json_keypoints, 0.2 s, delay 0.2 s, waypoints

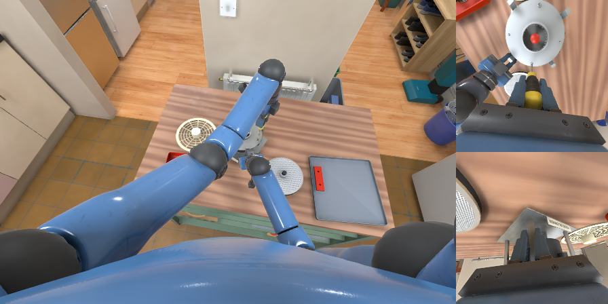R 525 -93 51, 59 10 -80, -16 99 0, 15. L 581 -141 244, -1 -2 -100, 78 -63 1, 27. Base. Head -1 61. Camera 96 -1 873, 49 -1 -87, -2 -100 0
{"right": {"points": [453.5, -104.2, 147.3, 527.6, -109.9, 51.5, 522.1, -75.6, 51.4]}, "left": {"points": [581.7, -138.3, 363.9, 599.3, -155.3, 244.2, 562.9, -126.0, 243.8]}, "base": [0.0, 0.0, 0.000], "head": [-0.019, 1.061]}

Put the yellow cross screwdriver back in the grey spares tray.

{"right": {"points": [453.4, -104.6, 147.4, 526.4, -102.7, 51.7, 523.1, -82.9, 51.7]}, "left": {"points": [580.2, -138.5, 368.7, 591.4, -141.0, 248.8, 571.0, -140.4, 248.6]}, "base": [-0.1, -0.1, 0.000], "head": [-0.007, 1.051]}
